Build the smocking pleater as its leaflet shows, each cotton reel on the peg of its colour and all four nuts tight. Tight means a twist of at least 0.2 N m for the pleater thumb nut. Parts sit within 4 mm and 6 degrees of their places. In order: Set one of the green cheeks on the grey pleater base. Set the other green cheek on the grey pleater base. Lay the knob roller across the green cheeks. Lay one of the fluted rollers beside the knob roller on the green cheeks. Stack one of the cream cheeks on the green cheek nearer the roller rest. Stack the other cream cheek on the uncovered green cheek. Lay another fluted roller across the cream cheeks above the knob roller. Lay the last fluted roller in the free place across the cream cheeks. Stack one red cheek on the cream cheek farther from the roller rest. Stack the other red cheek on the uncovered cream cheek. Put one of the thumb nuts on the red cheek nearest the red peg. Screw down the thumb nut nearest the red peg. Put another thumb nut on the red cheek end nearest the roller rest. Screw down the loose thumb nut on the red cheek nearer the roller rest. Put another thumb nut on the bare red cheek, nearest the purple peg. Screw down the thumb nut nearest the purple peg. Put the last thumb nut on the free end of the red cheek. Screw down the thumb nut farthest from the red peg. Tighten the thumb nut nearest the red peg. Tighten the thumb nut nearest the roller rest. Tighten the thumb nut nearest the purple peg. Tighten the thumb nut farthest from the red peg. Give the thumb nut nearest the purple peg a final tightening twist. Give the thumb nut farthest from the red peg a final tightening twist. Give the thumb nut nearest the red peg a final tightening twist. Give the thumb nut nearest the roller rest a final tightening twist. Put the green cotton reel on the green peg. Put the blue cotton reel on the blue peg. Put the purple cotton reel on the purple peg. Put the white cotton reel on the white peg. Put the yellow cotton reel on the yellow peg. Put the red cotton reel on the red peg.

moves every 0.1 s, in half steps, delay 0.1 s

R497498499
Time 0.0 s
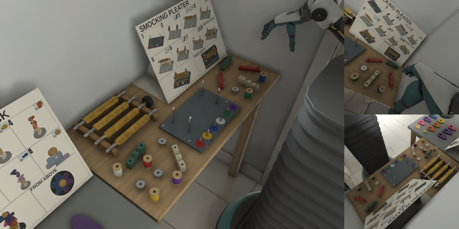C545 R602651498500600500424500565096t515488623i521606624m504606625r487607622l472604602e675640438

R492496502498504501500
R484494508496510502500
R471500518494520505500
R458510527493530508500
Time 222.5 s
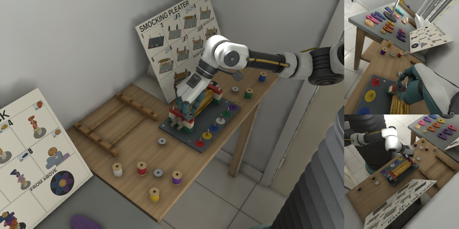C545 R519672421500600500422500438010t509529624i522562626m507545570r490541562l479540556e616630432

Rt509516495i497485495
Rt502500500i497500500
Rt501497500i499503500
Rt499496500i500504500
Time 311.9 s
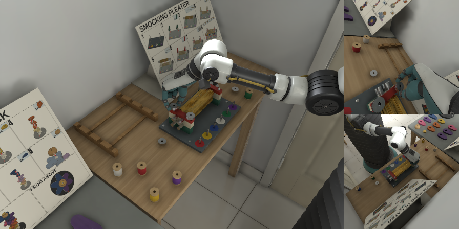C545 R506672431500600499401500510004t504534625i527561626m507545569r490542562l478540556e605629402

Rt513513495i494488494
Ri493487494
Rt511515495i495486495
Rt510516495i497485495
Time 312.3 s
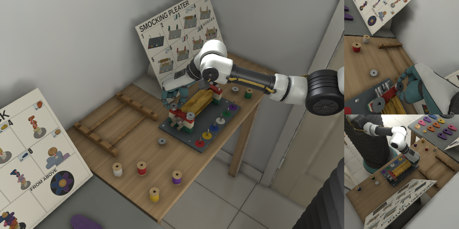C545 R506672431500600499401500510009t510531625i521564625m507545569r490542562l478540556e605629402

Rt503500500i497500500
Rt501497500i498502500
Rt500495500i499504500
Rt498496500i502503500
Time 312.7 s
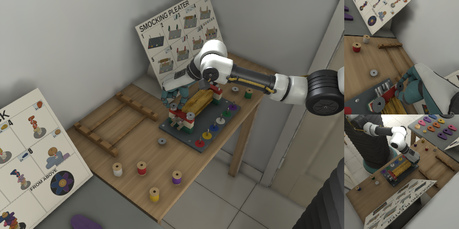C545 R506672431500600499401500510013t515528625i515567626m507545569r490542562l478540556e605629402

Rt493499500i508501500
Rt487504500i513497500
Rt486507500i514493500
Rt491508499i508492499
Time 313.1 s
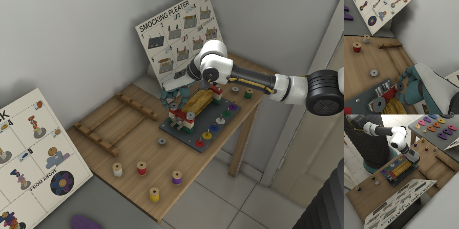C545 R507672431500600499401500511016t508526625i523569626m507545569r490542562l478540556e605629402

Rt500510499i500490498
Rt508514499i494487497
Rt512515498i493486496
Rt513509499i494489497
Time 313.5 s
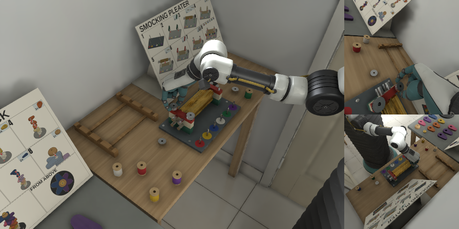C545 R506672431500600499401500511002t501535624i529559625m507545569r490542562l478540556e605629402

hold
Rt513509498i494489496
Rt512510497i493488495
Rt513512496i493488495
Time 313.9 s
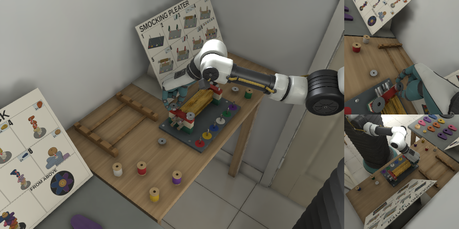C545 R506672431500600499401500510004t504534625i527561626m507545569r490542562l478540556e605629402

Rt513513495i494487494
Rt512515495i495486495
Ri496485495
Rt509516495
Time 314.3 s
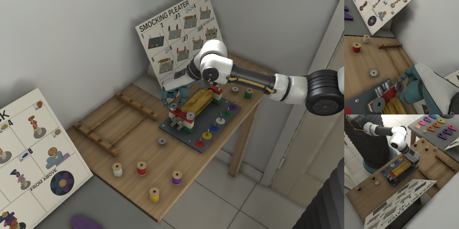C545 R506672431500600499401500510010t511530625i519564626m507545569r490542562l478540556e605629402

Rt502499500i498501500
Rt500495500i500504500
Rt499495499
Rt495497499i505502499
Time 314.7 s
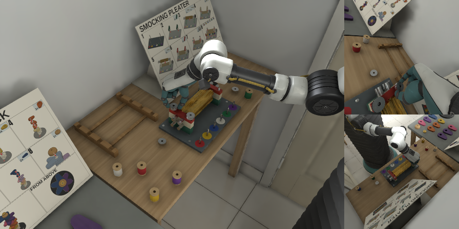C545 R507672431500600499401500510013t515528625i515567626m507545569r490542562l478540556e605629402

Rt489502500i511499500
Rt485506500i514495500
Rt487508500i511493500
Rt496509500i504491499
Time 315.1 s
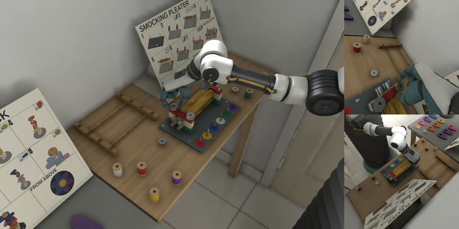C545 R507672431500600499401500511014t505527625i526567626m507545569r490542562l478540556e605629402

Rt506512499i496488497
Rt512515498i493485496
Rt513509499i493489497
hold
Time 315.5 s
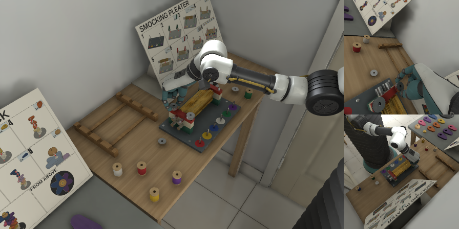C545 R507672431500600499401500511001t501536624i529559625m507545569r490542562l478540556e605629402

Rt513509499i494489496
Rt512511497i494489495
Rt513512496i494488494
R503498497i494488494
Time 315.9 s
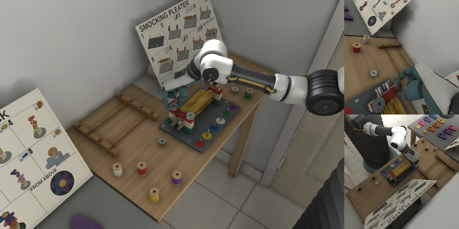C545 R506672431500600499401500510006t505533625i526561626m507545569r490542562l478540556e605629402

Rt512514495i494486495
Rt511515495
Ri497485496
Rt502499500i497500500
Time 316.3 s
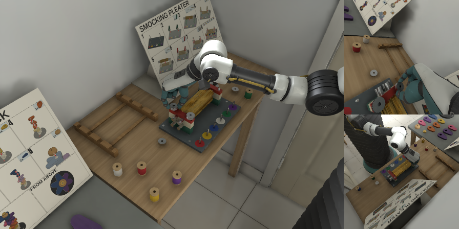C545 R506672431500600500401500510010t513530625i518565626m507545569r490542562l478540556e605629402

Rt501496500i499503500
Rt500495499i500504499
Rt497497499i503503499
Rt491500500i508500500
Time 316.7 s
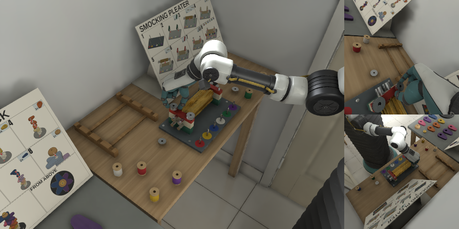C545 R507672431500600499401500510015t515527625i515568626m507545569r490542562l478540556e605629402

Rt486504500i513496500
Rt486507500i513493500
Rt493508500i507492500
Rt502511500i499490499
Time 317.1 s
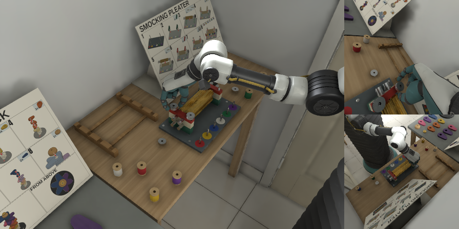C545 R507672431500600499401500511012t501529624i528566625m507545569r490542562l478540556e605629402

Rt510514499i493486497
Rt512514497i493485495
Rt513509499i494489496
Rt513509499
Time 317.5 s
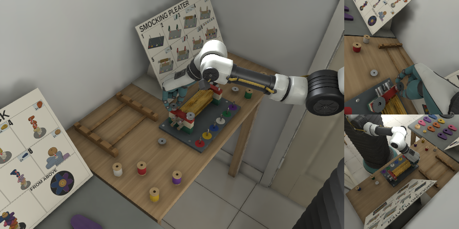C545 R507672431500600499401500511001t501536624i528559626m507545569r490542562l478540556e605629402

Rt513509498i493489495
Rt513511497i493488495
Rt513512496i493488495
Rt512514495i494487495
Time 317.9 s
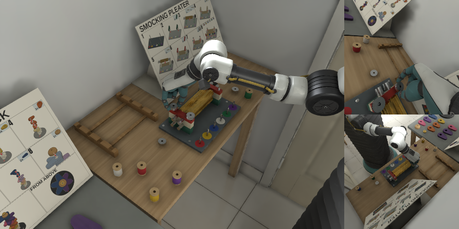C545 R506672431500600499401500510007t506532625i525562626m507545569r490542562l478540556e605629402

Rt511515495
Rt509516495i497485495
Rt508516495
Rt501498499i498501499
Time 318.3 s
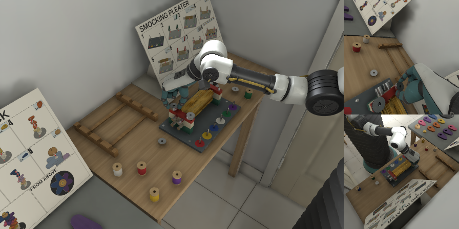C545 R506672431500600499401500510010t514530625i517565626m507545569r490542562l478540556e605629402

Rt500495499i500504499
Rt498495500i502504500
Rt493498500i506502500
Rt487502500i511498500
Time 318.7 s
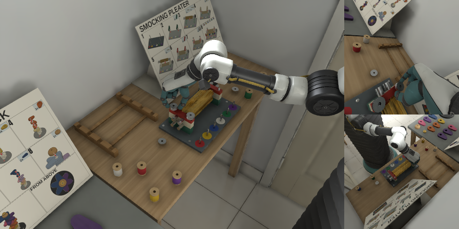C545 R507672431500600499401500510016t515526624i516569625m507545569r490542562l478540556e605629402

Rt485507500i513494500
Rt490508500i510492500
Rt499510499i503491499
Rt507513499i495487497
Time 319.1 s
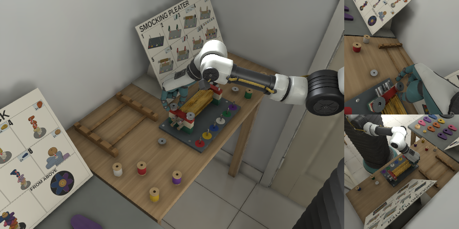C545 R507672431500600499401500511009t499530625i530564625m507545569r490542562l478540556e605629402

Rt511515498i492485496
Rt513509500i494489497
Rt513509499i494489496
Rt513510498
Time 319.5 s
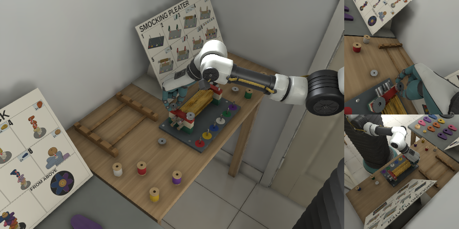C545 R507672431500600499401500510002t501535625i528559626m507545569r490542562l478540556e605629402

Rt513511497i494489495
Rt513512496i494488495
Ri493487494
Rt512514495i494486495
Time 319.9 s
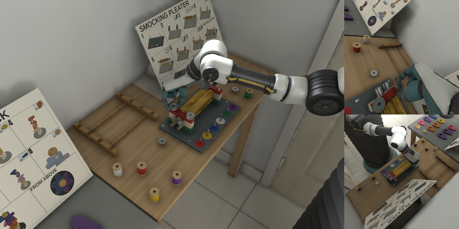C545 R506672431500600499401500510007t507532625i524563626m507545569r490542562l478540556e605629402

Ri496485495
Rt509516494i498485495
Rt502499499i497501499
Rt501496500i499504500
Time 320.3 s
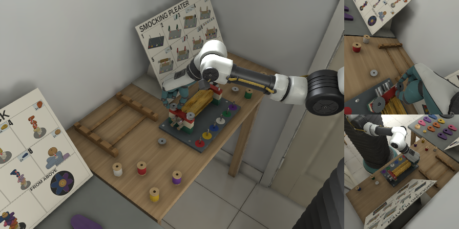C545 R506672431500600499401500510010t514530625i516565626m507545569r490542562l478540556e605629402

Rt500495500i500504500
Rt496497500i504502500
Rt490500500i510499500
Rt486505500i514495500
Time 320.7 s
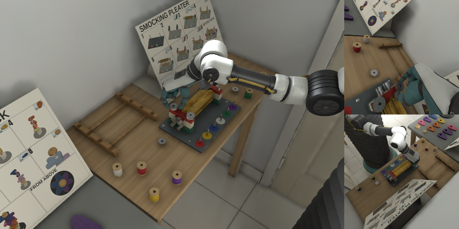C545 R507672431500600500401500510017t514525624i516569626m507545569r490542562l478540556e605629402

Rt487508500i513493500
Rt494509499i505492499
Rt504512499i497489498
Rt511514498i493486496
